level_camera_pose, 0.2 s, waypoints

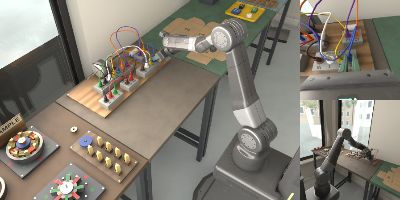R 1 952 1284, -57 70 42, 60 1 80, 11. Base. Camera 1839, -2 71 71, 100 3 0
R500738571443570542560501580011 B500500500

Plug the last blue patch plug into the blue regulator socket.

R500739571443571542559500580019
